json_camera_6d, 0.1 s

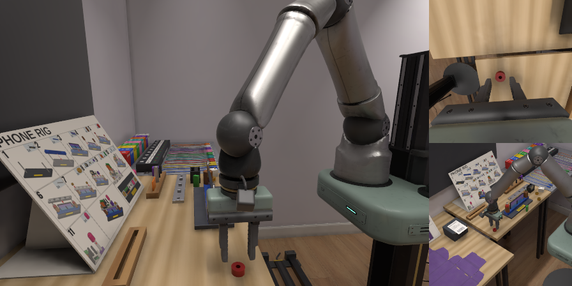R 44 203 442, 1 98 20, -100 3 -9, 40. Base. Camera 1129, -1 -98 -20
{"arm": {"position": [0.044, 0.203, 0.442], "rotation": [0.097, 0.197, -0.976, -0.995, 0.029, -0.093], "gripper": 0.040}, "base": [0.000, 0.000, 0.000]}

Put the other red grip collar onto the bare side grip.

{"arm": {"position": [0.044, 0.208, 0.441], "rotation": [0.097, 0.193, -0.976, -0.995, 0.028, -0.093], "gripper": 0.040}, "base": [0.000, 0.000, 0.000]}
